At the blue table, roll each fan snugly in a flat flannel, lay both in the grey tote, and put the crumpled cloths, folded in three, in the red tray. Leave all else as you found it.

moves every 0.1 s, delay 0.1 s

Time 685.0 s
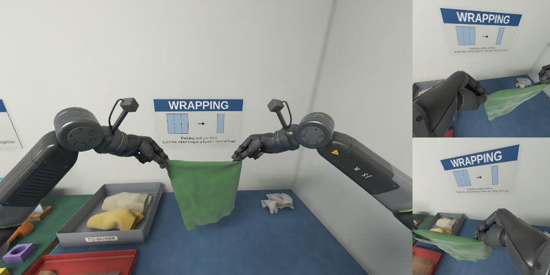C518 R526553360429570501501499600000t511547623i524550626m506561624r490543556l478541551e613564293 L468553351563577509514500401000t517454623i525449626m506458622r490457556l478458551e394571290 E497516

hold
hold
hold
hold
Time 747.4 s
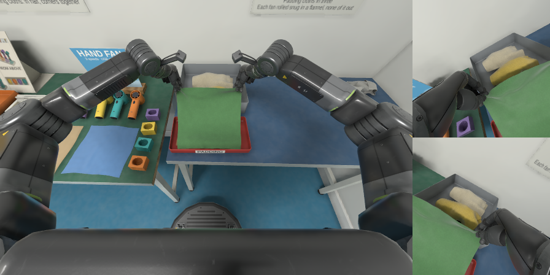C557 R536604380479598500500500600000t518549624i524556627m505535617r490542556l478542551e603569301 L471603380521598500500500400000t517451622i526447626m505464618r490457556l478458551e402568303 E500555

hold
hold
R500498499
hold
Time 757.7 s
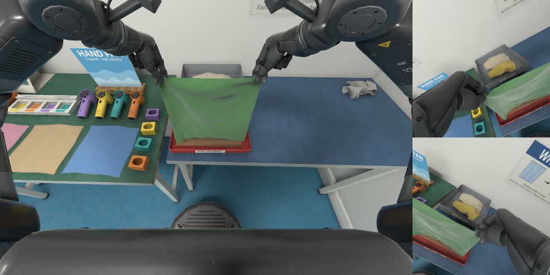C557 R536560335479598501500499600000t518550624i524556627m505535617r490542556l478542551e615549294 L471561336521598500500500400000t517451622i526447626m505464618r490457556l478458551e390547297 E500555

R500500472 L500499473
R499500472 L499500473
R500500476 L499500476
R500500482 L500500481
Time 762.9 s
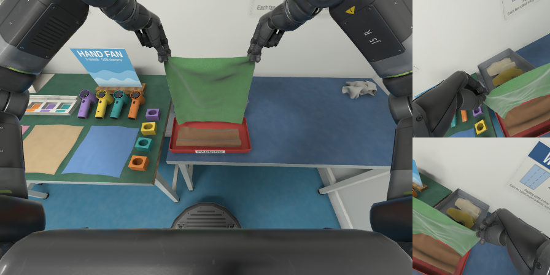C557 R536558358479598500500500600000t518550624i524556627m505535617r490542556l478542551e608548301 L471558358521598500500499400000t517451622i526447626m505464618r490457556l478458551e397547302 E500555

hold
L500498497
R500498498
hold
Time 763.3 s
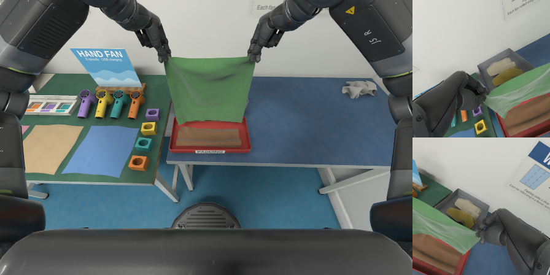C557 R536558358479598500500500600000t518550624i524556627m505535617r490542556l478542551e608548301 L471558358521598499500499400000t517451622i526447626m505464618r490457556l478458551e397547302 E500555

L500499499
hold
hold
hold
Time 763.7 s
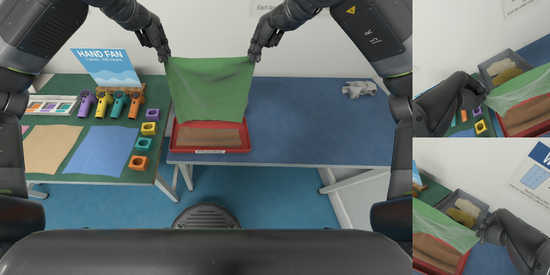C557 R536558358479598500500500600000t518550624i524556627m505535617r490542556l478542551e608548301 L471558358521598500500499400000t517451622i526447626m505464618r490457556l478458551e397547302 E500555

hold
hold
hold
hold
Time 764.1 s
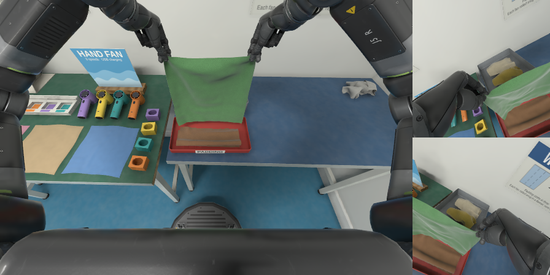C557 R536558358479598500500500600000t518550624i524556627m505535617r490542556l478542551e608548301 L471558358521598500500499400000t517451622i526447626m505464618r490457556l478458551e397547302 E500555

hold
hold
hold
hold
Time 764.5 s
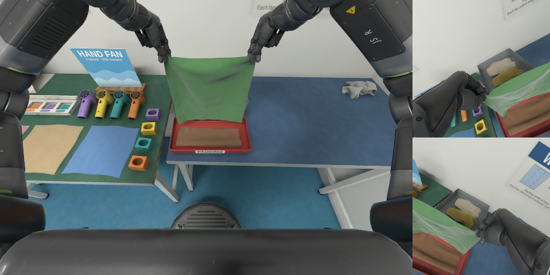C557 R536558358479598500500500600000t518550624i524556627m505535617r490542556l478542551e608548301 L471558358521598500500499400000t517451622i526447626m505464618r490457556l478458551e397547302 E500555

hold
hold
hold
hold
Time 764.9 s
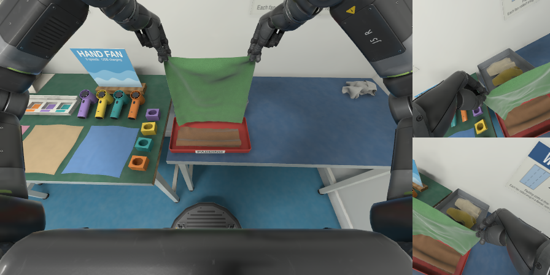C557 R536558358479598500500500600000t518550624i524556627m505535617r490542556l478542551e608548301 L471558358521598500500499400000t517451622i526447626m505464618r490457556l478458551e397547302 E500555

hold
hold
hold
hold
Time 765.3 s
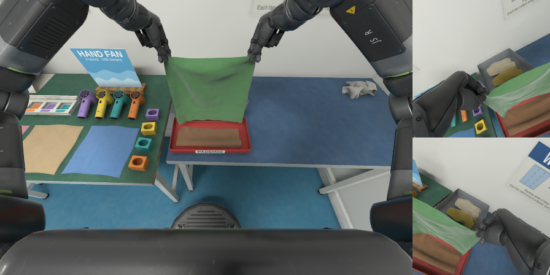C557 R536558358479598500500500600000t518550624i524556627m505535617r490542556l478542551e608548301 L471558358521598500500499400000t517451622i526447626m505464618r490457556l478458551e397547302 E500555

R500499494 L500499494
R500499488 L500499488
R500499480 L499499480
R500499475 L499499475
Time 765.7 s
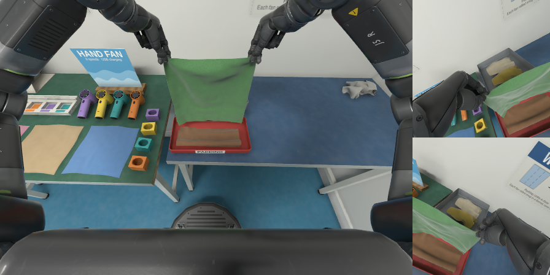C557 R536558355479598500500500600000t518550624i524556627m505535617r490542556l478542551e608548300 L471558355521598500500500400000t517451622i526447626m505464618r490457556l478458551e397547302 E500555

R500500472 L499500473
R500501472 L500500473
R500501473 L500501473
R500501474 L500501473500501500500
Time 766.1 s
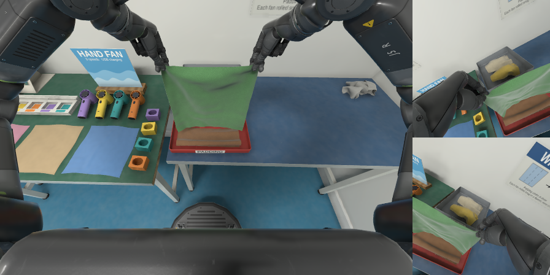C557 R536558346479598500500500600000t518550624i524556627m505535617r490542556l478542551e611549298 L471558346521598500500500400000t517451622i526447626m505464618r490457556l478458551e394547299 E500555

R500501474 L500501473
R500501474 L500501473
R500502473 L500502474
R499503473 L499503474
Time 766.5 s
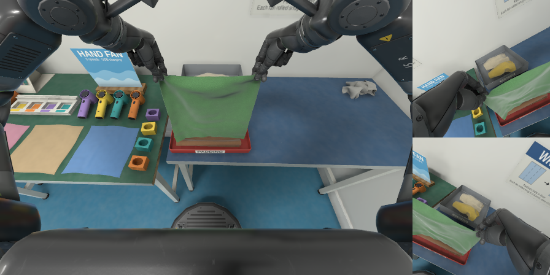C557 R536559336479598500500500600000t518550624i524556627m505535617r490542556l478542551e614548295 L471559336521598500500500400000t517451622i526447626m505464618r490457556l478458551e391548297 E500555

R499505473 L499505473
R500507472 L500506472
R500509474 L500509474e494498494
R500511478 L500511478
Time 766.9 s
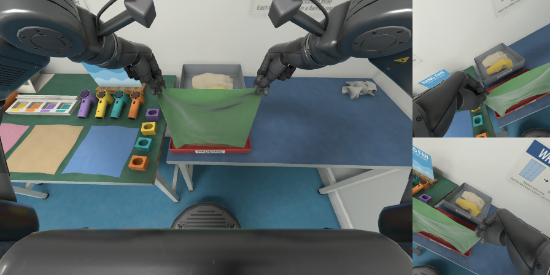C557 R536562326479598500500500600000t518550624i524556627m505535617r490542556l478542551e617549293 L471562326521598500500500400000t517451622i526447626m505464618r490457556l478458551e389548295 E500555

R500516484 L500516484
R500519489 L500519489
R500519494 L500519494
R499515497 L500515496
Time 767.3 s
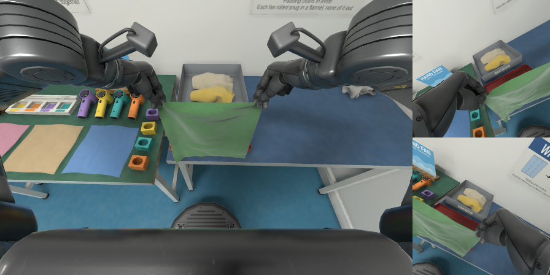C557 R536568320479598500500500600000t518550624i524556627m505535617r490542556l478542551e619551291 L470568320521598500500500400000t517451622i526447626m505464618r490457556l478458551e387549293 E500555

R499509498 L500509498
hold
hold
hold
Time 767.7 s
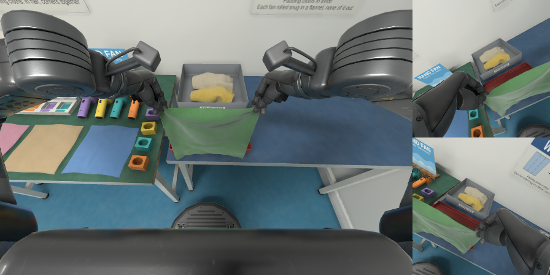C557 R536571319479598500500500600000t518550624i524556627m505535617r490542556l478542551e619553290 L471571320521598500499500400000t517451622i526447626m505464618r490457556l478458551e386552292 E500555

hold
R500499500
R500499501 L499499501
hold
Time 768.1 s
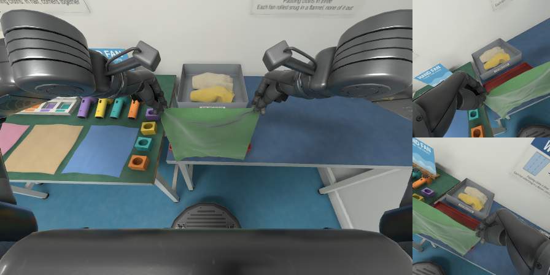C557 R536571319479598500500500600000t518550624i524556627m505535617r490542556l478542551e619553290 L471571320521598500499500400000t517451622i526447626m505464618r490457556l478458551e386551292 E500555

hold
hold
hold
hold
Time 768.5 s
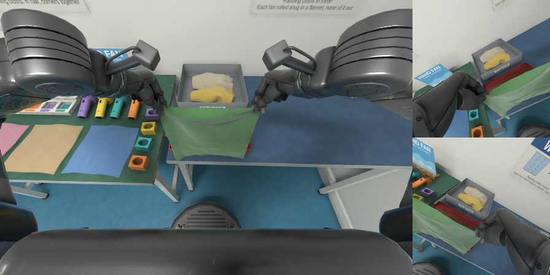C557 R536571320479598500500500600000t518550624i524556627m505535617r490542556l478542551e619553290 L470571320521598500499500400000t517451622i526447626m505464618r490457556l478458551e386552292 E500555

hold
R501499503 L500499503
R501500508 L501500508
R501501514 L501501514
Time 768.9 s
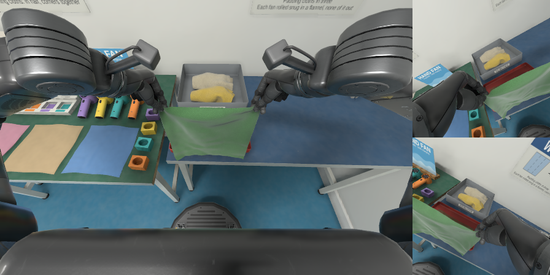C557 R536571321479598500500500600000t518550624i524556627m505535617r490542556l478542551e619553290 L470571321521598500499500400000t517451622i526447626m505464618r490457556l478458551e386552292 E500555

R500502518 L501502518
R500502520 L500502520501499500500
R500503520 L500503519
R501503519 L500503519
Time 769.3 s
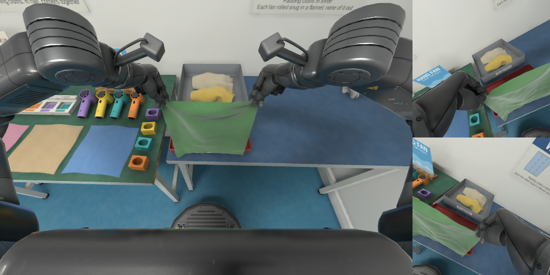C557 R536572328479598500500500600000t518550624i524556627m505535617r490542556l478542551e619554290 L471572328521598500500500400000t517451622i526447626m505464618r490457556l478458551e387553293 E500555

R501504519501501500500 L500503519
R500504520 L500504520
R500505519 L500505519
R500505519 L500506519
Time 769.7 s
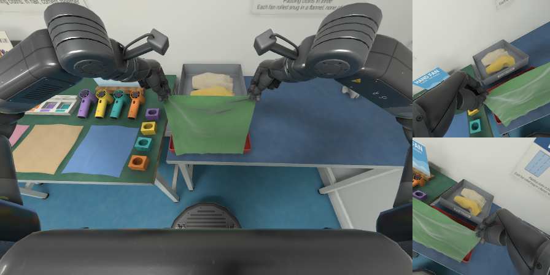C557 R536574335479598500501500600000t518550624i524556627m505535617r490542556l478542551e617556291 L471574335521598500500500400000t517451622i526447626m505464618r490457556l478458551e388555294 E500555

R500506518 L500506518
R500507518 L500507518
R500508518 L500508518
R500509518 L500509517
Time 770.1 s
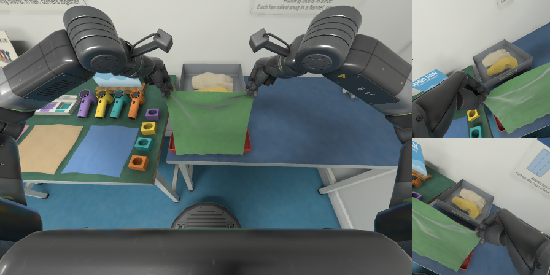C557 R536577343479598500500500600000t518550624i524556627m505535617r490542556l478542551e616558293 L471577343521598500500500400000t517451622i526447626m505464618r490457556l478458551e389557295 E500555

R500510517 L500510517
R500510516 L499510516
R500510516 L500510516
R500511515 L500511516e503503502
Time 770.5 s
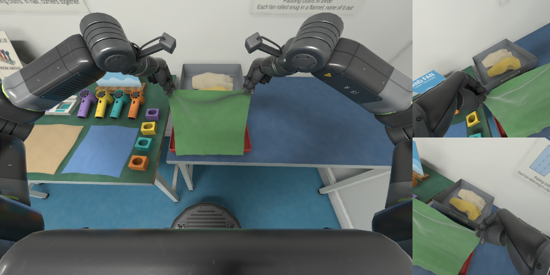C557 R536581350479598500500500600000t518550624i524556627m505535617r490542556l478542551e614560294 L470581350521598500500500400000t517451622i526447626m505464618r490457556l478458551e391559296 E500555

R500511515 L500511516
R500512515 L499512515
R500512515 L500512515
R500513515 L500512515
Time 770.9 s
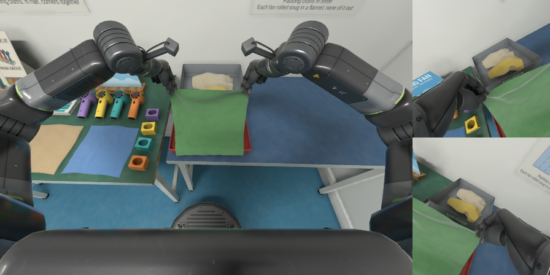C557 R536586356479598500500500600000t518550624i524556627m505535617r490542556l478542551e613562295 L470586356521598500500500400000t517451622i526447626m505464618r490457556l478458551e392561297 E500555

R500512515 L500513515
R500512515 L500512514
R500512515 L500512514
R500512515 L500512515
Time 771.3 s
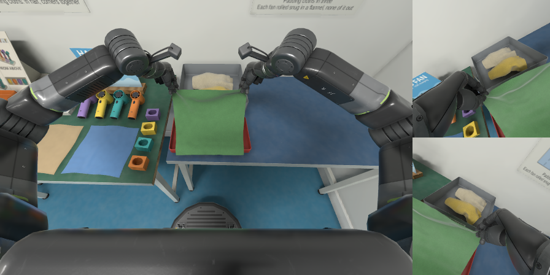C557 R536591362479598500500500600000t517550624i524556627m505535617r490542556l478542551e611564296 L471591362521598500500500400000t517451622i526447626m505464618r490457556l478458551e394563298 E500555

R500512515 L500513515
R500512515 L500512515
R500513515 L500512515
R501512515 L500512515
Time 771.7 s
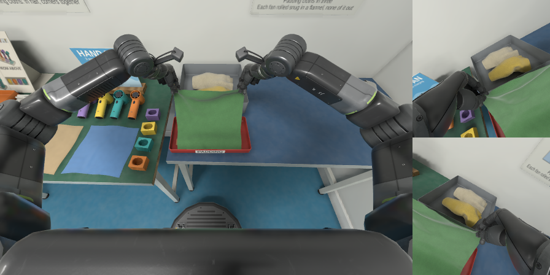C557 R536596369479598500500500600000t517550624i524556627m505535617r490542556l478542551e609567297 L471596369521598500500500400000t517451622i526447626m505464618r490457556l478458551e396566299 E500555

R500512515 L500512515
R500511515 L500511516
R500510516 L499510516
R500506514 L500507514
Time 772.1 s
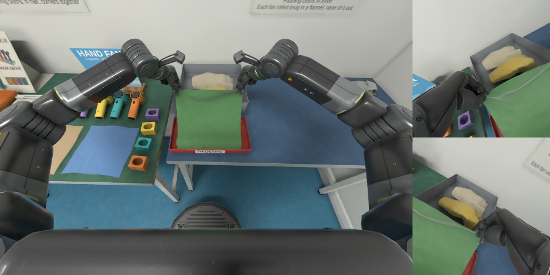C557 R536601375479598500500500600000t517550624i524556627m505535617r490542556l478542551e606569299 L471601375521598500500500400000t517451622i526447626m505464618r490457556l478458551e399568301 E500555

R500504510 L500504510
R500501505 L500501505
hold
hold
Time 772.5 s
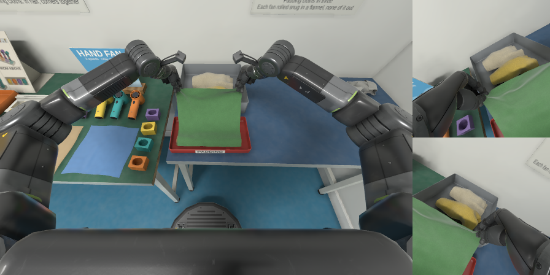C557 R536603379479598500501500600000t517550624i524556627m505535617r490542556l478542551e604569300 L471603379521598500500500400000t517451622i526447626m505464618r490457556l478458551e401569302 E500555

hold
hold
hold
hold
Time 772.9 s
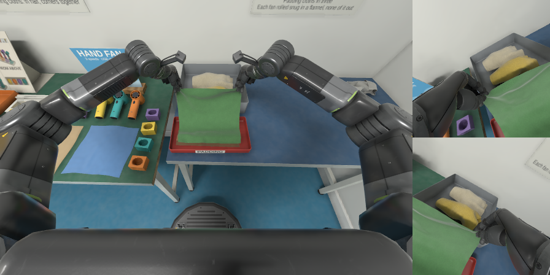C557 R536603379479598500501500600000t517550624i524556627m505535617r490542556l478542551e604569300 L471603379521598501500501400000t517451622i526447626m505464618r490457556l478458551e401569302 E500555

hold
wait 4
R500496495 L500496495
R500493491 L500492491e496494499
R500489486 L500488485
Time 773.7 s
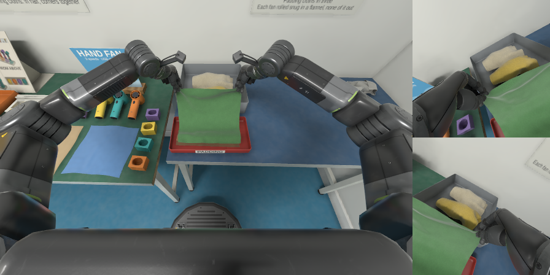C557 R536603378479598500500500600000t517550624i524556627m505535617r490542556l478542551e604569300 L471603378521598500500500400000t517451622i526447626m505464618r490457556l478458551e401569302 E500555

R500487482 L500487482499500500500
R500488480 L500488480
R500490479499499500500 L500490479
R500492479 L500492479
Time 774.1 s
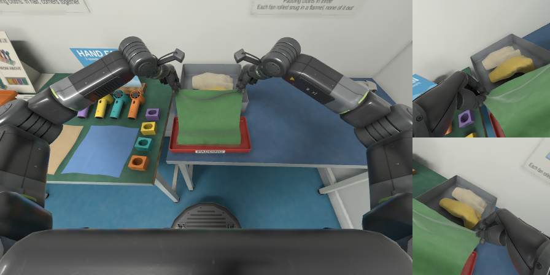C557 R536599371479598501501500600000t517550624i524556627m505535617r490542556l478542551e607568299 L471598371521598500500500400000t517451622i526447626m505464618r490457556l478458551e398567300 E500555

R500493479 L500494479
R500496479 L500496479
R500498479 L499498479
R500500479 L500500479
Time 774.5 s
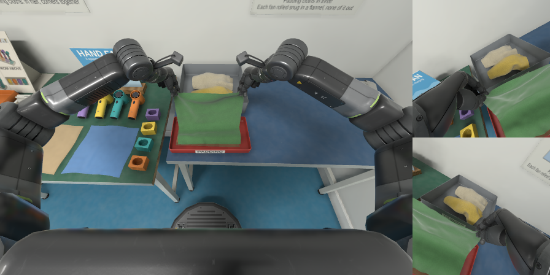C557 R536597364479598500500500600000t517550624i524556627m505535617r490542556l478542551e610567296 L471597364521598500500500400000t517451622i526447626m505464618r490457556l478458551e395566298 E500555

R500501479 L500501479
R499504478 L500503479
R500506479 L500505479
R500506482 L500506482e492500493
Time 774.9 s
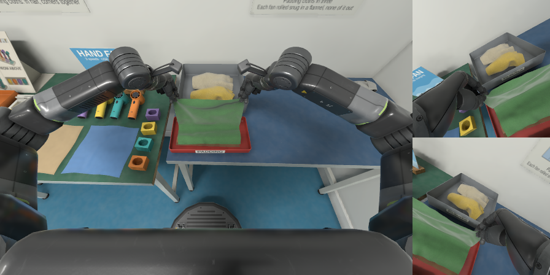C557 R536598356479598500500500600000t517550624i524556627m505535617r490542556l478542551e613567293 L471598356521598500500500400000t517451622i526447626m505464618r490457556l478458551e392567295 E500555

R500505487 L500505486
R500503492 L500502492
hold
hold
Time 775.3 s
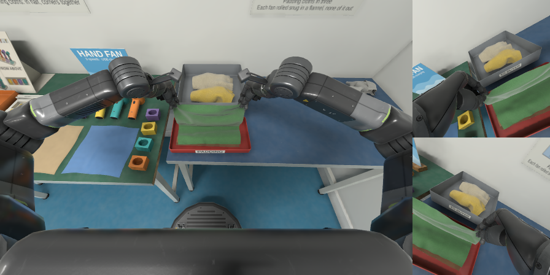C557 R536600352479598500500500600000t517550624i524556627m505535617r490542556l478542551e615569291 L471600352521598500500500400000t517451622i526447626m505464618r490457556l478458551e390567294 E500555

hold
hold
hold
hold
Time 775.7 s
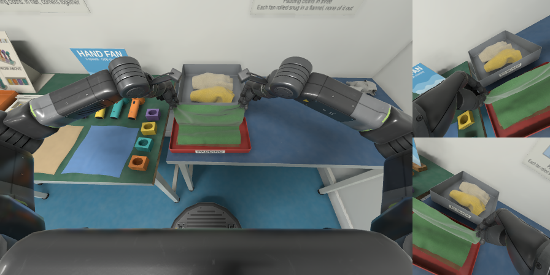C557 R536600352479598499500501600000t517550624i524556627m505535617r490542556l478542551e615569291 L471600352521598499500499400000t517451622i526447626m505464618r490457556l478458551e390567293 E500555

hold
hold
R500500495 L500500496
R499501491 L500502492
R499504486 L499505486
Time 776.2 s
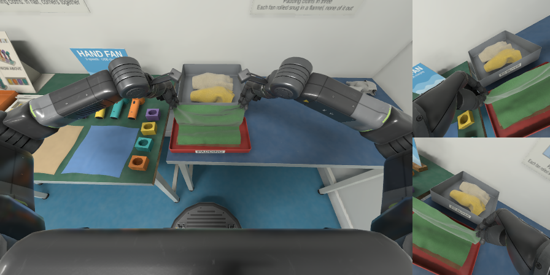C557 R536600351479598499500501600000t517550624i524556627m505535617r490542556l478542551e615569291 L471600351521598500500500400000t517451622i526447626m505464618r490457556l478458551e390567293 E500555

R499505482501500500500 L499506482
R500507481 L500507480
R500507480 L500508481
R500508482 L500509482
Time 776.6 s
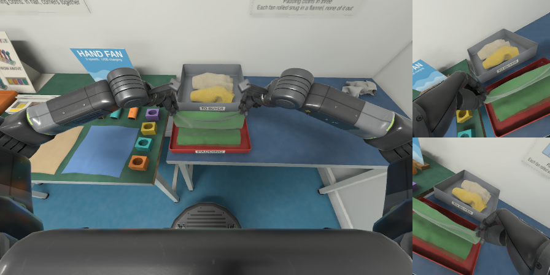C557 R536603345479598500500500600000t517550624i524556627m505535617r490542556l478542551e617570288 L471603345521598500500500400000t517451622i526447626m505464618r490457556l478458551e388569291 E500555

R500509482 L500509482500501500500
R500509482 L500509482
R500509482 L500509482
R500510482 L499510483
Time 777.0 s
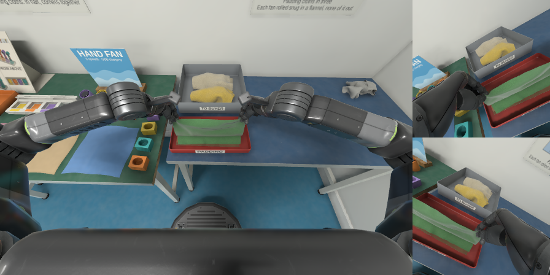C557 R536606338479598500500500600000t517550624i524556627m505535617r490542556l478542551e619571285 L470607338521598500499500400000t517451622i526447626m505464618r490457556l478458551e386571288 E500555

R500511483 L500511483
R499511483 L500512483
R499512484 L500512483
R500512484 L500512484
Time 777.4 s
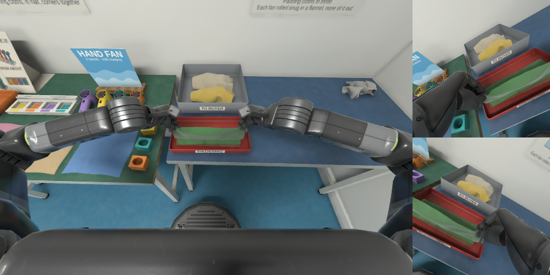C557 R536611332479598500500500600000t517550624i524556627m505535617r490542556l478542551e621573282 L470611332521598500499500400000t517451622i526447626m505464618r490457556l478458551e384573285 E500555

R500513485 L500512485
R500511487 L500511487
R500508491 L500508490
R500504494
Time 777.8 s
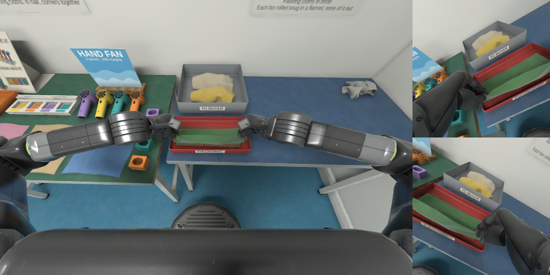C557 R536616327479598500500500600000t517550624i524556627m505535617r490542556l478542551e622575280 L470616327521598500499500400000t517451622i526447626m505464618r490457556l478458551e383576283 E500555

hold
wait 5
L500500500
hold
hold
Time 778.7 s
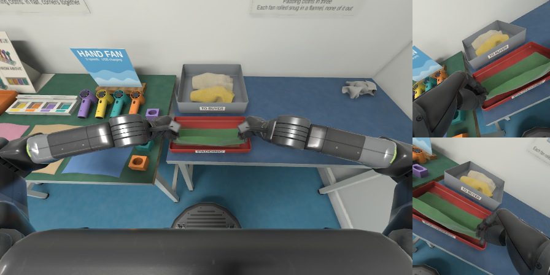C557 R536617326479598500500500600000t517550624i524556627m505535617r490542556l478542551e622576279 L470617326521598500499500400000t517451622i526447626m505464618r490457556l478458551e383577282 E500555

hold
R500499504499501500500 L500499504499499500500e500496503
R500499509498501500500 L500499508498499500500
R500500515496500500500 L500500514497500500500
R500502518495500500500 L500501518495500500500
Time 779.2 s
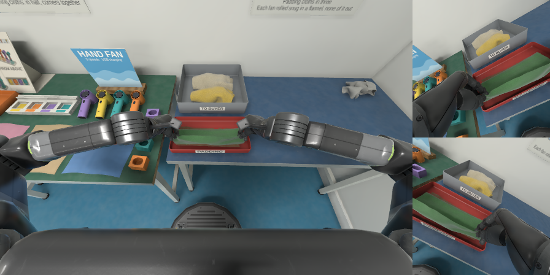C557 R536617328479598499501501600000t517550624i524556627m505535617r490542556l478542551e622576280 L470617328521598498500498400000t517451622i526447626m505464618r490457556l478458551e383576283 E500555

R500502520494500500500 L500502520494500500500
R500503520494500500500 L500502519494499500500
R501504519494500500500 L500504518494500500500
R501504518494500500500 L500504517495500500500
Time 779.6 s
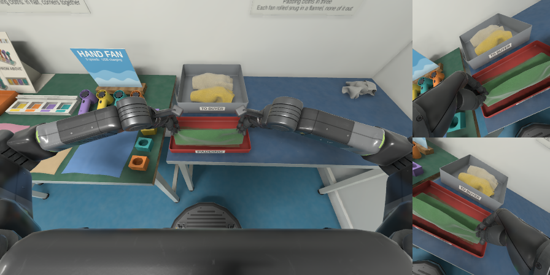C557 R536618335479597491500510600000t518550624i524556627m505535617r490542556l478542551e619575283 L471618335521597490500490400000t517451622i526447626m505464618r490457556l478458551e386575286 E500555

R500504517494500500500 L499505517494500500500
R500505516494501500500 L500505516494499500500
R500508515494501500500 L500507515494499500500
R500509514494500500500 L500509514494500500500
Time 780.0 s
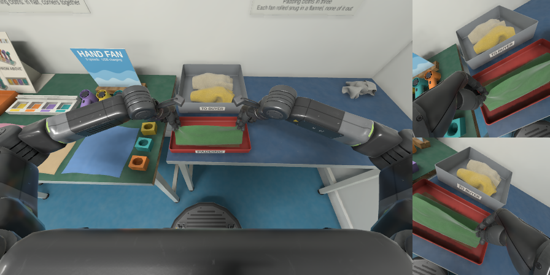C557 R536620341479596482501518598000t518550624i524556627m505535617r490542556l478542551e616575287 L470620342521596483500482402000t517451622i526447626m505464618r490457556l478458551e389575289 E500555

R500512513494500500500 L500511513494500500500
R500513512494500500500 L500513513494500500500
R500515512494500500500 L500514512494500500500
R500515512493500500500 L499515512493500500500
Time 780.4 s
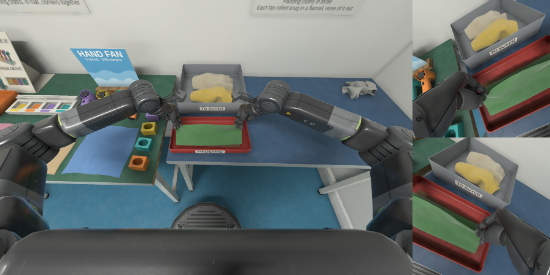C557 R536625346479594474500527596000t518550624i524556627m505535617r490542556l478542551e613577290 L470625347521594474500474403000t517451622i526447626m505463619r490457556l478458551e392576292 E500555

R500515512492500500500 L500515512493500500500t503469481
R500514512492500500500 L500515511492500500500e512501510
R500514511491500500500 L500515511491500500500
R501514511491500500500 L499514511490500500500
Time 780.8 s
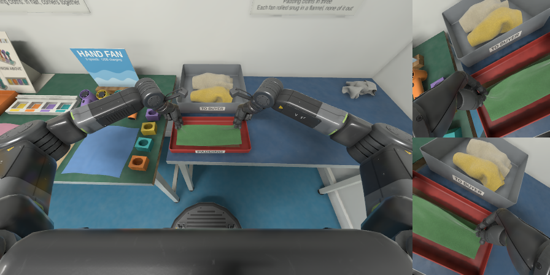C557 R536631351479591464500537593000t518551623i524557627m505535617r490542556l478542551e608578294 L470631351521591465500464407000t517451622i526447626m505463619r490457556l478458551e397578295 E500555

R500512509492500500500 L500512509492500500500
R500509506493500500500 L500508507494500500500
R500505502 L500504503
R500501500
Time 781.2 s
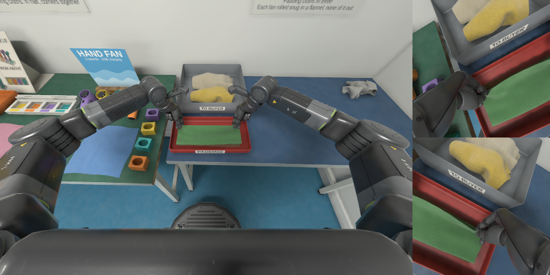C557 R536636354479586454500547588000t518551623i525557627m505535617r490542556l478542551e603579297 L470636354521587455500454411000t517451622i526447627m505463619r490457556l478458551e402579299 E500555

L500499499500499500500
hold
hold
Rt503534479i494475488m500499499 Lt503470481i492522490
Rt501522488i496482492m501507503r500500502l500500501 Lt501481489i494515493m500497500r500501502l500501501
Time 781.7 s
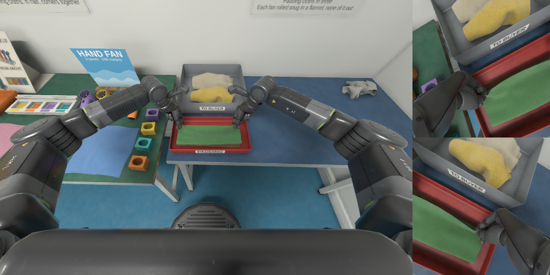C557 R536636354479586454500547588000t518551623i525557627m505535617r490542556l478542551e602580298 L470636354521587455500454411000t517451622i526447627m505463619r490457556l478458551e402579299 E500555

Rt498496498i499498497m501521507r500498506l501497503 Lt499504499i497499498m501481505r500503506l501502503
Rt498482501i500508498m502529508l501498505 Lt498521502i499488500m501475506r500502508l501502505
Rt497475501i498511499m501526507r500499507l500499504 Lt499525503i500484500m501472507r500501507
Rt498471502i497510499m500525505l500500503 Lt499528503i499489498m502474506
